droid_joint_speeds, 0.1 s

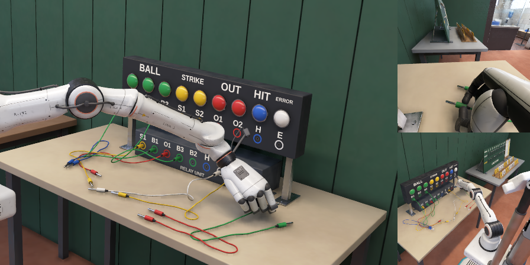R joints 33 71 43 -65 50 112, 757 -588 22, 46 -22 -86, -43 -90 0, 0, tips 25 53 154, 26 80 155, 9 65 88, -14 61 78, -32 60 72. Torso joints 523. Base. Camera -639 -1308 755, 77 56 -30, 60 -80 7

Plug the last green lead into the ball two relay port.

[0.00, -0.05, 0.05, -0.01, -0.01, 0.01, 1.00, 0.000, 0.000, 0.000, 0.000, 0.000, 0.000, 0.000, 0.000, 0.000, 0.000, 0.000, 0.000, 0.000, 0.000, 0.000, 0.000, 0.000, 0.000, 0.00]
